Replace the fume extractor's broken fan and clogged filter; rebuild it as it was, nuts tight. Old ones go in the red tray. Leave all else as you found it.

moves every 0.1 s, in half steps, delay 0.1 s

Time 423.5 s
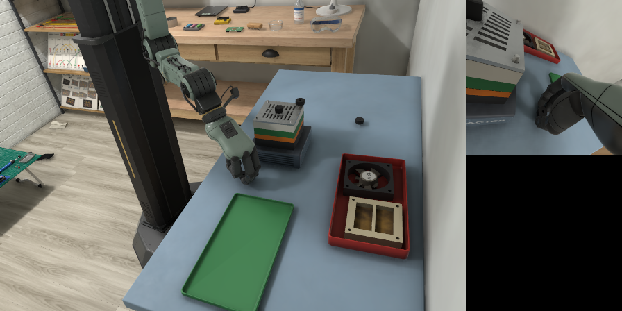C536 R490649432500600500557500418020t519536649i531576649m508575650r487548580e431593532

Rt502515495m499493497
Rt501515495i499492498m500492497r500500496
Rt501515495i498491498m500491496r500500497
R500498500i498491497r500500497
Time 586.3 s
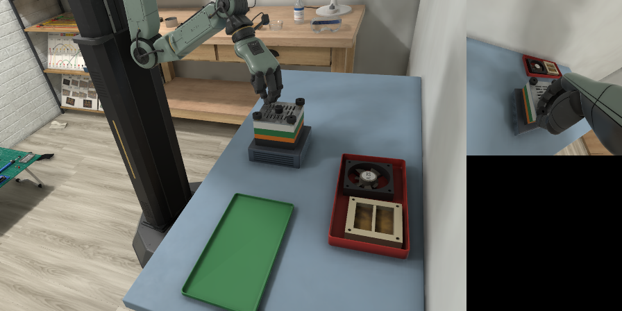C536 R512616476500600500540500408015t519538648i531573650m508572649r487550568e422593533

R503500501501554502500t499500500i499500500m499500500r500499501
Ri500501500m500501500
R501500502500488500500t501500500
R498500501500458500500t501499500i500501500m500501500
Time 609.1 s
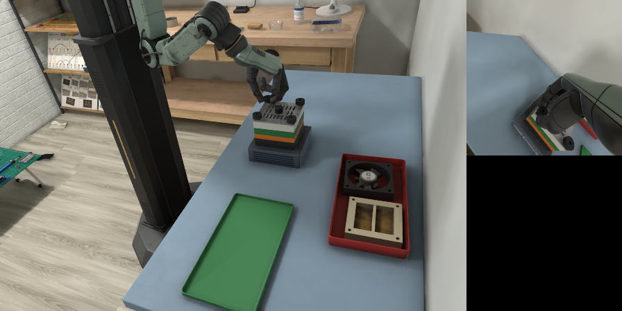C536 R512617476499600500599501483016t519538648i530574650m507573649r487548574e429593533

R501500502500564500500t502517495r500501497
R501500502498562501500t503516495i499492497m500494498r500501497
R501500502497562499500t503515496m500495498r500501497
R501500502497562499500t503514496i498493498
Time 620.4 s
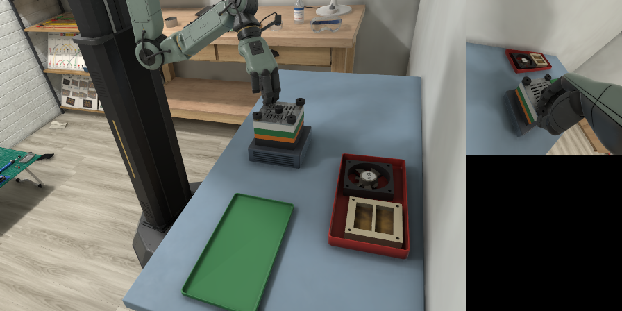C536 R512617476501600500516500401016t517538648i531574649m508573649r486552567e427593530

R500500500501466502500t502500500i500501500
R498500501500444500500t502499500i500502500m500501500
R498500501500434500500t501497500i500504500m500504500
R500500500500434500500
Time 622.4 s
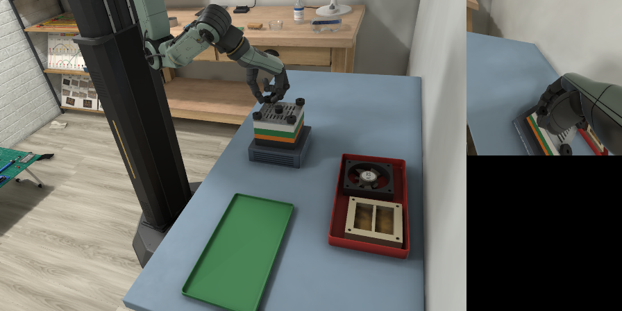C536 R512617476500600500600500504015t517539648i531574649m508573648r487548575e431593530

R501498502498568501500t508524492r500501497
R500498500499566498500t508523492i498489496r500501497
R499498498497564499500t510522493i498491497r500501497
R500498500498562501500t510521493i498492497m499491496r500501497
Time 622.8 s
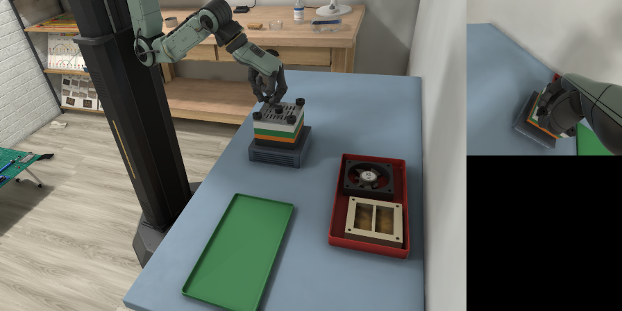C536 R512617476500600501589501454015t515539648i531573649m508573648r487549571e423593537

R501500502500560500500t509517495i498493498m499492497
R501500502500560500500t510518495r500501498
R502498499498560501500t510517495m500493497r500502499
R502500499498554501500t510519494i498491497m500491496
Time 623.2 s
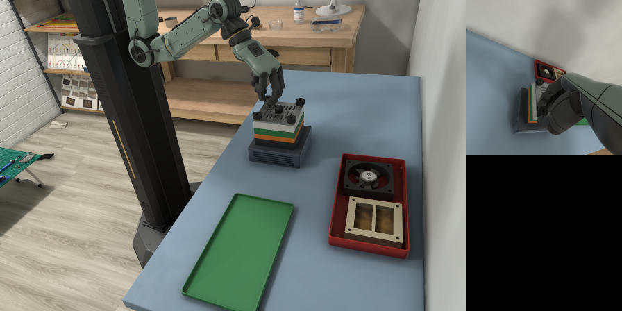C536 R512617476500600501559501419015t516539648i531574649m507574648r486550568e420592535

R503500501500542500500
R503498501500522500500t511518494i498492497m500493497
hold
R503498501501502502500t512517495
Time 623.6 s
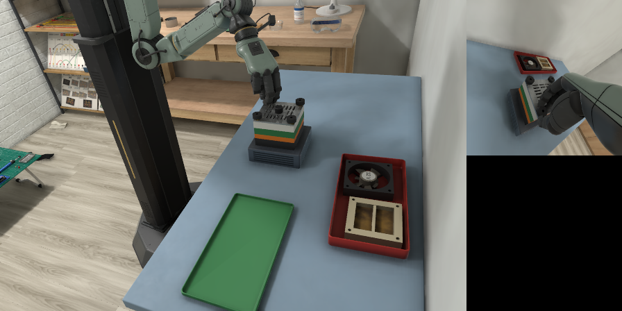C536 R512617476500600500532500405015t515539648i531573649m508572648r486552568e423593532

Rt513518494
hold
R504498500502504499500
R504498500502516499500t512519494i498490497
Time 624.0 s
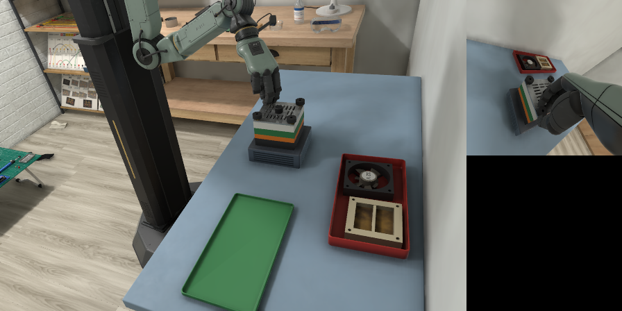C536 R511617476500600500531500405015t516539648i531574649m508572648r486552568e424593532

R504498500500528500500t512520493m499493497
R504498500500532500500
R504498500500530500500t512520493
R504498500501520502500
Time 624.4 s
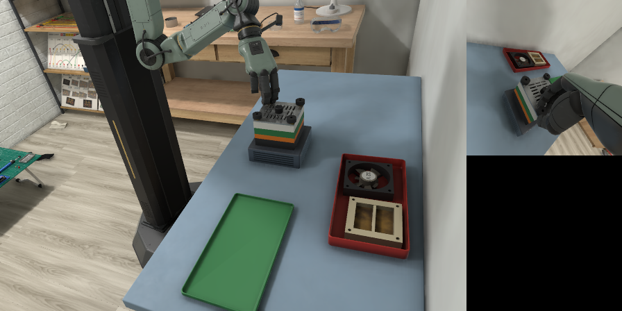C536 R512617476500600500514500401014t517539648i531574649m507571648r486552568e427593530

hold
hold
Rt509513496i498493498m500496498
Rt503504499i499498499m500499499
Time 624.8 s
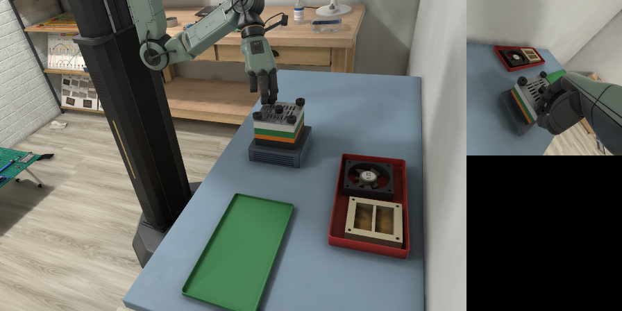C536 R512617477500600500506500400014t517539648i531574649m507571647r486552568e430593529

Rt500499500i500501500m500501500
hold
Rt501500500i500501500m500501500
Rt501500500i500501500m500501500
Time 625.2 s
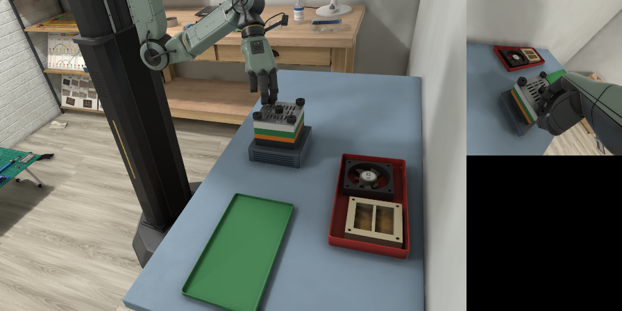C536 R512617476500600500505500400018t516537648i531575650m507572648r486552568e430593529

Rt501498500i500503500m500504500
Rt502497500m500504500
Rm500504500
Rm500501500r500499502
R500500500500496500500t501499500i500501500m501501501r500498506
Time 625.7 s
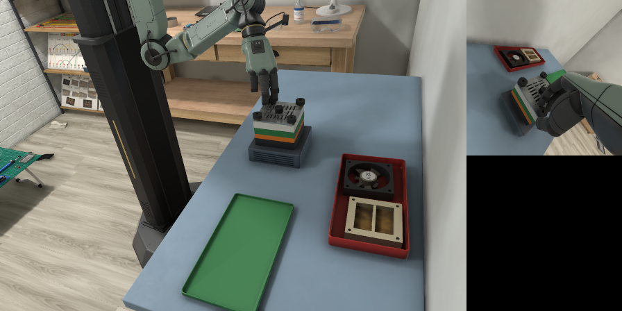C536 R512617476500600500506500400025t518534648i531578650m507577648r486552568e430593529

R499500498500478500500m501502501r500497508
R497502499500460500500t501499501m501502502r500498508
R498502501500446500500i500501500m501502501r500499505
R498500501500436500500r500500503
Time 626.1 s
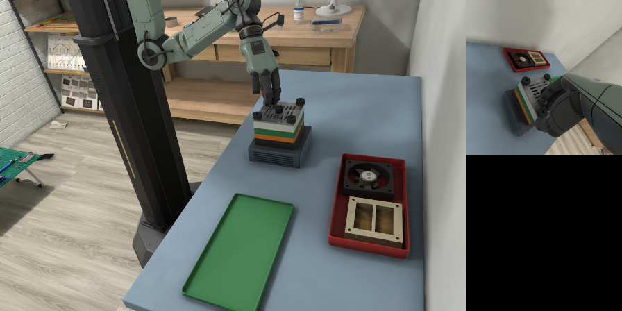C536 R512617476499600500521500402027t519533648i531579650m508579649r487549576e427593531

R498500501502434499500
R500500500501436497500
R499500498499438498500
R499500498499440498500
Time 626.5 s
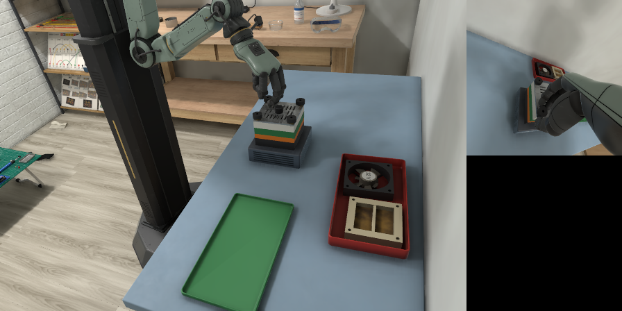C536 R512617476499600501565501424028t519532649i531580650m508580650r487549579e420592535

R500500500502442499500
R500500500502442499500
R499500498500440500500r500500501
R499500498500436500500t501505499i500498500m500497500
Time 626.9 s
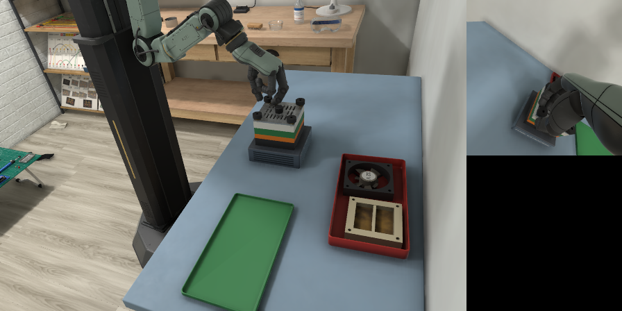C536 R512617476500600500592500460028t519532649i531580650m508580650r487549579e424593537

R499500498500430500500t501506499i500496500m500496500
R499500498500430500500t500505500m500495500
R501500497503438501500i500496500m500496500
R502500499503454501500t500499500i500501500m499500500
